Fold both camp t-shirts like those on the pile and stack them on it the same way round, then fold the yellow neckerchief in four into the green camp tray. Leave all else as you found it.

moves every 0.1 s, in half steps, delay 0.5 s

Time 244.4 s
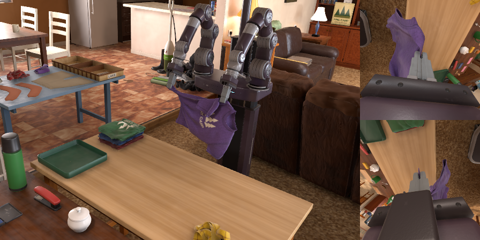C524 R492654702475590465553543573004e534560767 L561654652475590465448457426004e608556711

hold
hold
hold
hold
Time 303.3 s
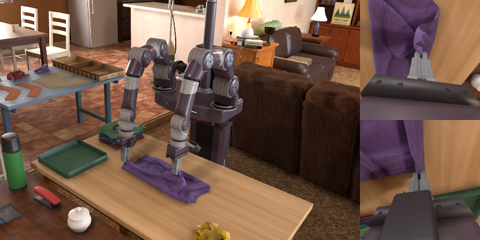C524 R442720613493599492442489420006e458599643 L505708572496600495441493419003e526587598

R508510511 L519530525498500501500
R507510510498500501500 L516532521
R505512506497500502500 L515534516498500501500e488526484
R505514506 L514536515e484530479
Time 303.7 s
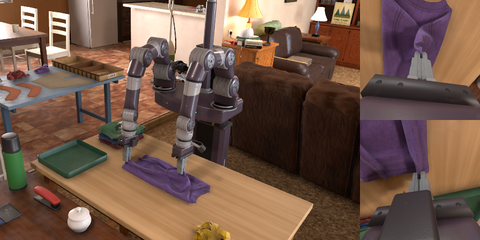C524 R444721616492599490442487420006e459599645 L511712579495600494441492419003e527588600

R505514506497500502500 L508540511497500502500
R505514506 L506540508
L505524506
R501502502
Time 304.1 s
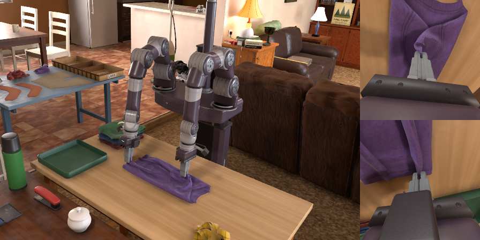C524 R445723618491599488442485420006e460601646 L515719584495600493441491420003e526592599

hold
hold
R501498502 L500498500500500500510
R501496502500500500508 L500496500
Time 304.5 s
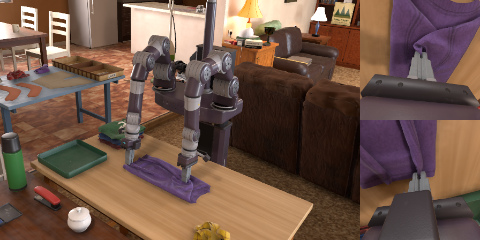C524 R446727619490599486442483420006e462605650 L517727586494600492441490420003e524600595

R500496503502500499500
R500496503502500499507 L501496502500498500507
R501496502502500499500
R501496502502502499506 L501498502502500499507
